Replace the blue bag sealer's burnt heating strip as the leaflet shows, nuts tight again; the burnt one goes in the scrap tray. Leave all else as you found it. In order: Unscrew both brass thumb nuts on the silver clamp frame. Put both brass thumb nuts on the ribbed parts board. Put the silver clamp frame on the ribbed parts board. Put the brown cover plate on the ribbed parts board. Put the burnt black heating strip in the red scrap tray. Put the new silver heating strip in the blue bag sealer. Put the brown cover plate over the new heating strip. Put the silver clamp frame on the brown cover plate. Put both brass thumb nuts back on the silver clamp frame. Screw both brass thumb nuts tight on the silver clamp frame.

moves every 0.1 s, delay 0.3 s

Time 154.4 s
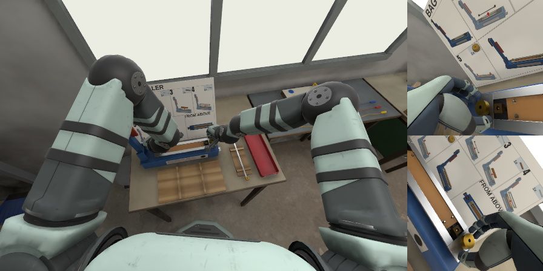C557 R508663349499600499482501598033t512517604i520562605m505562605r492534555e552562306 L446663337500600499562499421033t512483604i520438605m505438605r492466555e456548309 E504557

R500501499500514499500t500497500i500495500m500495500 L500499501501514499500t500501500i500502500m500505500
R501501500500504500500t501503499i499499499m500498499 L502500500t500495498i499502499m500502499
Rt501511498i499497499m500497498r500500498 Lt501487497i499505499m500504498r500500497
R501501498500491500500t501513497i499496499m500496498 L502500499500491500500t501488497
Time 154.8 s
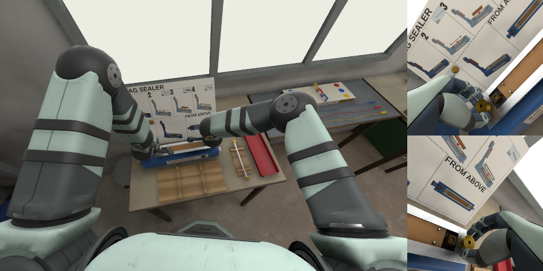C557 R509663350500600500532500595021t512522605i520555605m505555606r492534555e543568306 L446663337500600500516500401021t513478605i520444605m505445605r492466555e448545309 E504557

R501500498500475500500r500500497 L501500499500475500500t502488497i500505499
R502500499500465500500t501512497i499494499m500494498 L501500500500464500500t503487496i499506498m500505498r500500498
R502500499500457501500t501511497i499494498r500500498 L502499501500456501500t503486496i499507498m500506498r500500498
R501500499500450501500t500512497i499493498r500500498 L501499501500449501500t504485496r500500498
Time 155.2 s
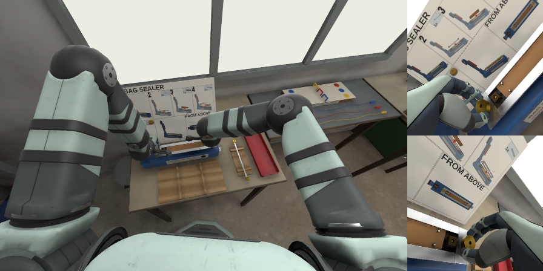C557 R509663350500600500523500597018t513523604i520554605m505554605r492534554e547566306 L446663337500600500525500403018t511476604i520445605m505446605r492466553e451546309 E504557

R501500499500446500500t500514496i499492497m500493497r500500498 L501499501501445501500r500500498
R501500499500444500500t499515495r500500498 L500500501501444501500r500500498
R500500499500444501500r500501498e511508499 L500500501501444501500
R500500499500444501500r500501498 L500499502501444501500r500499498
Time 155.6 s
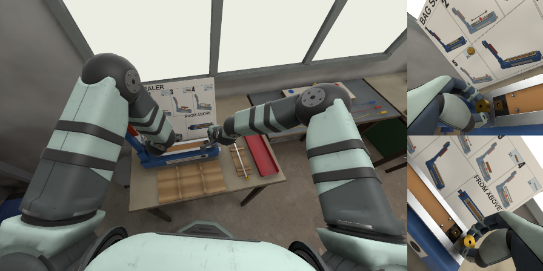C557 R508663350500600500456500590018t514524604i520554605m505554605r492534551e559560305 L445663337500600499581499441017t511476604i520446605m506447605r492466551e458551310 E504557

R501500499500445501500t500514496m499492497r500501498 L499500502501444501500
R501500499500445500500 L499500501501445500500
R501500499500446500500 L499500501501446500500t507485495m499507497r500499499
R501500499500447500500 L498500501501447500500
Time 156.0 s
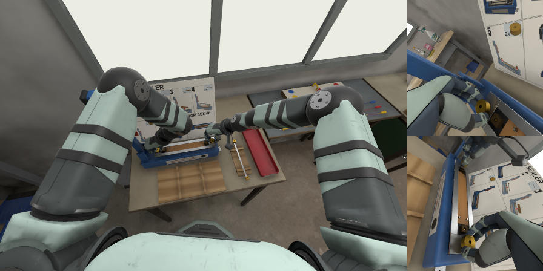C557 R508663350500600500404500527017t513525604i520554605m505555605r492535548e559565306 L445663337500600500598500521017t510476604i520446605m506446605r492465548e457561312 E504557

R501500499500460500500t500507498i499495499m500496499e475538498 L498499501501460500500t504493498i499503499m500504498
R501499499500482499500t500499500i500499500m501500500 L498499500500481500500t499501500i500501500m501500500r500501501
R501498498500507499500i500501500m500501500 L498498500500505501500i500501500m501500500
R501499498500530499500t500499500e520476502 L499498500500529501500t500501500i500500499m501500500
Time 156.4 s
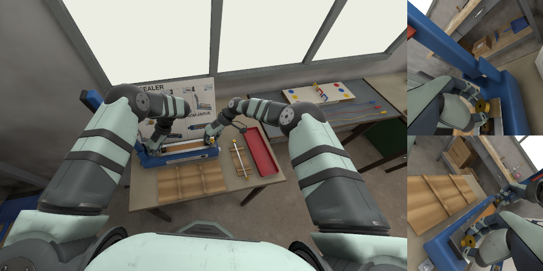C557 R508663350500600500413500450017t513525604i520555605m504555605r491535547e548580306 L446663337500600500555500584017t511475604i520445605m505446605r492464547e453571313 E504557

R501499498500545500500i500501500m500501500 L500498499500544500500t501501500i500499500m500500499
R500498498500552501500t500499500i500501500m500501500 L501498498500551499500t501501500i500498500m500500499e512471495
R500498499500555500500t500495500i500504500m500505500r500500501e522474496 L500499498500554499500t500505500i500495500m500496499
R500498499500555500500t500494500i499506499m500506499r500499504 L500499498500554500500t501506500i500495500m500494500r500501503
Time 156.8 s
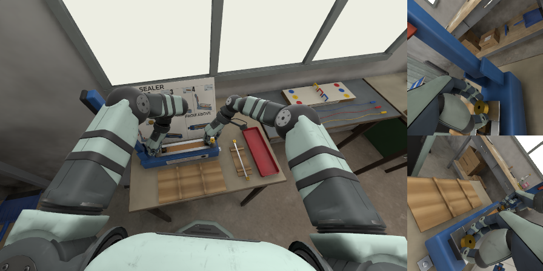C557 R509663349501600500405501470021t512523604i521557605m504557605r491535547e556571306 L446663337500600499571501571021t509477604i520445605m506443606r492465548e456566312 E504557

R499499499500555500500i499504500m501504500r500499505 L499499499500554500500t502505500i500496500r500501505
R499500499500555500500r500499505 L499499499500554500500
R499500500500554499500r500500504e488501502 L500500499500554499500i500499500m500500501r500500504
R499499500500554499500r500500503 L500500500500554499500i500499500
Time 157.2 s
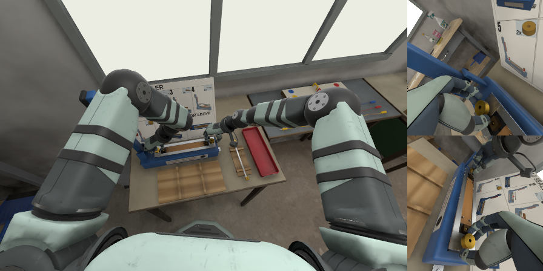C557 R508663350500600499413500550030t512519604i520561605m505562605r492534550e563561304 L445662337500600499600500496030t510482604i520440605m506439605r492466550e460554310 E504557

R499499500500552499500t500502501i500498500m500497500 L499499499501551499500t501498500i500502500m500502500r500500502
R498499501501546499500t500506501i500494500m500494500 L499499499501545499500t501494501i500506501m500505500
R498499501501541499500t500509500i500491500 L499500499500540499500t501491501i500509501m500506500
R499500499500533499500t500505500i500495500m500495500 L500500500500532500500t500491500i500505500m500505500
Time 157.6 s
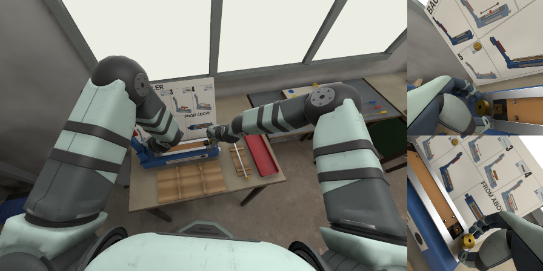C557 R508663349499600499478501598032t512517604i520562605m505562605r492534555e554562306 L446662337500600499565500424033t512484604i520438605m506438606r492466554e458548308 E504557

R500501499500517499500t501500500i500495500m500495500 L500499500501517500500t500496500i500503499m500506500
R501501499500505500500t501504499i500499499m500499499 Lt500497499i499505499m500502499
R502501499t502510497i500496499m500497498r500500499 L502500500t500491497i499508498m499503498r500500499
R501501499500494500500t501514496i499496498m500496498r500500497 L501500500499494500500t500487496i499509498m499504498r500500497
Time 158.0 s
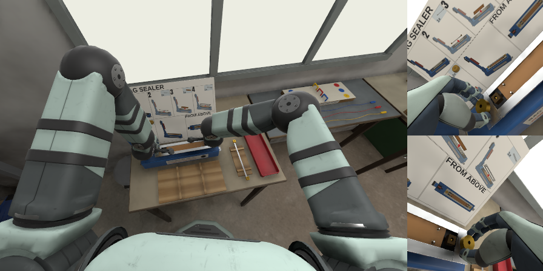C557 R509662350500600500531500595021t512522605i520555605m505556606r492534555e543568306 L446663337500600500517500401021t513477605i520445606m506444606r492466555e449545309 E504557

R501500499500479499500t501511497i499496499m500497499e520494501 L501500499499479500500
R501500499500466500500t500512497i499495499m500496499 L501500500500466500500m500504499
R502500499500458501500t500513496r500500498 L501499500501458501500i498508498r500500498
R501500499500451501500t500514496i499493498m499494498r500500498 L500499500501451501500t503486496i498508498m500504499r500500498
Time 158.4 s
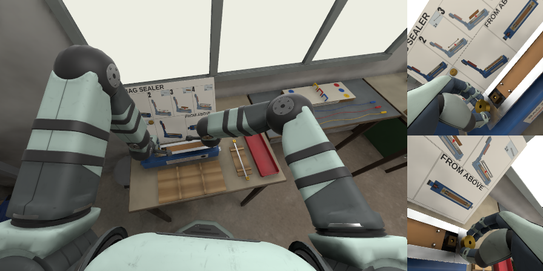C557 R508663350500600500525500597018t513523604i520554605m506555605r492534553e547567306 L446663337500600499523499403018t513477604i521446606m505446604r492466553e452546309 E504557

R501500499500447500500t500516495i499492497r500500498 L500500500501446501500t504484495i498509497m500505498r500500498
R501500499500445500500r500500498 L499500500501445501500t504483495i498510497m500506498r500500498
R500500499500444501500t500515496r500501498 L499500500500445500500t505483495r500499498
R500499500500444501500t500514496i499491498m500493498r500501498 L499500500500445500500r500499498
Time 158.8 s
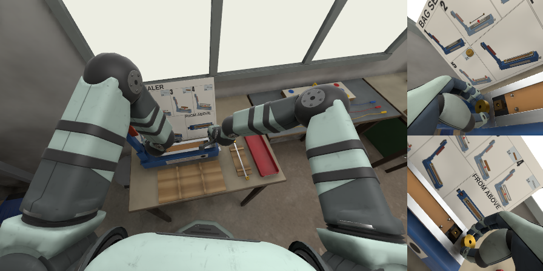C557 R508663350500600500460500592018t513524604i520555605m505555605r492534551e560561305 L445663337500600500579500438017t511476604i521447606m505446605r492466551e460551309 E504557

R500500500501444501500 L499500500501445500500m500505498
R500500499501445501500 L499500500501446500500
R501500499500445500500r500501499 L499500500500446500500r500499499
R501500499500447499500 L499500500500448499500
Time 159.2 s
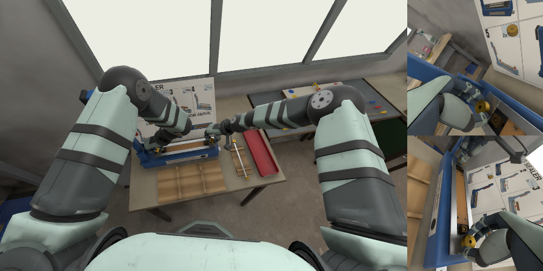C557 R508663350500600500405500531017t512525604i520555605m504555605r492535548e560565305 L445663337499600500598501518017t511476604i521447606m505447605r492465548e458559311 E504557

R501500499500457499500e473542497 L499500500501458500500
R501500498500477500500 L499500500501478500500
hold
R501500498
